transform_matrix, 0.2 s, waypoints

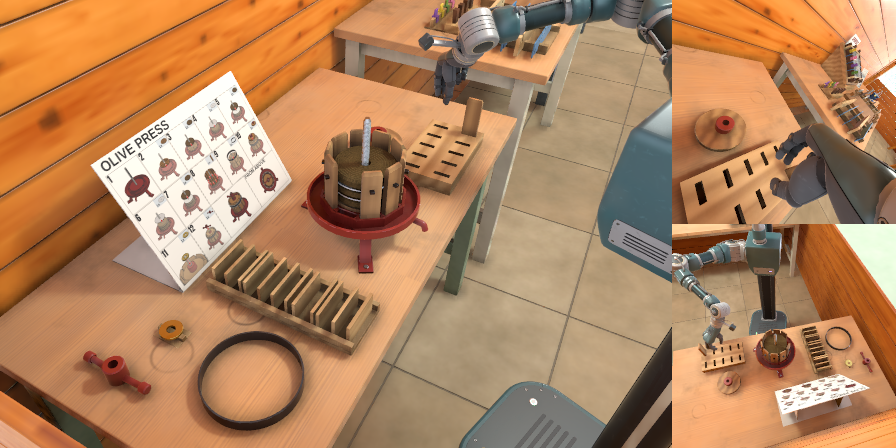R 611 -188 199, 0 1 -100, 79 -61 -1, 26, tips 15 26 124, 24 67 126, 7 67 125, -10 40 66, -21 39 60. Base. Camera -67 821 838, 54 -52 -67, -69 -73 1
matrix: 0.611 0.792 -0.004 0.611 0.792 -0.611 0.014 -0.188 0.009 -0.011 -1.000 0.199; gripper: 0.026; thumb: 0.015 0.026 0.124; index: 0.024 0.067 0.126; middle: 0.007 0.067 0.125; ring: -0.010 0.040 0.066; little: -0.021 0.039 0.060
base: 0.000 0.000 0.000

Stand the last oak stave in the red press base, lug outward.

matrix: 0.722 0.692 -0.004 0.609 0.692 -0.722 0.003 -0.220 -0.001 -0.005 -1.000 0.194; thumb: 0.015 0.026 0.125
